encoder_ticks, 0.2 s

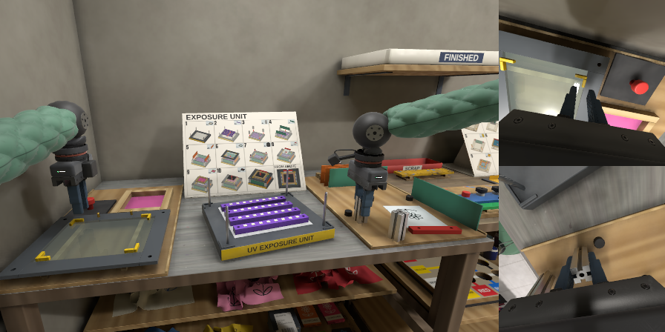R joints 33 69 -62 111 63 -73 -20, 592 -454 45, 0 0 -100, 88 -48 0, 26. L joints 48 15 -40 63 37 -96 91, 948 162 74, 0 1 -100, 91 -41 0, 20. Torso joints 828. Base. Camera 213 161 353, 80 -54 -28, -56 -83 0
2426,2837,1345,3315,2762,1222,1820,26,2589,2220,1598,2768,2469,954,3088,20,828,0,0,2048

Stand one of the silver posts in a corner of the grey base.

2427,2838,1346,3316,2763,1220,1820,0,2589,2219,1598,2767,2469,954,3088,20,828,0,0,2048
